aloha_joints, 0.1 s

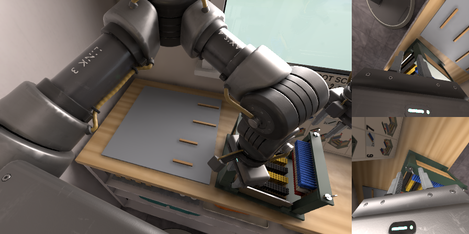R joints 111 28 -119 83 -74 21 16, 597 -283 204, 0 0 -100, -80 -60 0, 42. L joints 110 -10 -101 114 -69 12 154, 346 -51 182, 0 0 -100, 88 48 0, 36. Torso joints 736. Base. Camera 122 29 629, 61 25 -76, 38 -93 0
[1.920, -0.179, -1.759, 1.996, -1.202, 0.207, 2.685, 0.32, 1.940, 0.487, -2.069, 1.442, -1.295, 0.361, 0.280, 0.38, 0.736, 0.000, 0.000, 0.000]

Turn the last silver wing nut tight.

[1.913, -0.142, -1.785, 1.970, -1.199, 0.210, 2.740, 0.33, 1.936, 0.484, -2.071, 1.436, -1.292, 0.360, 0.278, 0.38, 0.738, 0.000, 0.000, 0.000]
